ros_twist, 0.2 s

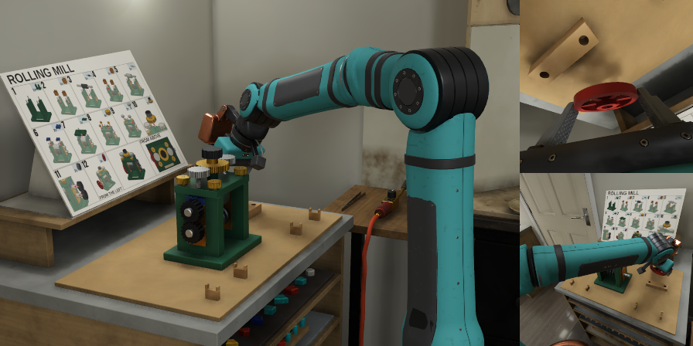R 608 -401 79, 50 -9 -86, 46 87 18, 89. Camera -54 1172 576, 33 -91 -27, -94 -34 0

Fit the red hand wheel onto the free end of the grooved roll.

twist: {linear: {x: -0.081, y: 0.052, z: 0.067}, angular: {x: 1.51, y: 0.77, z: -0.21}}
gripper: {position: 0.079}
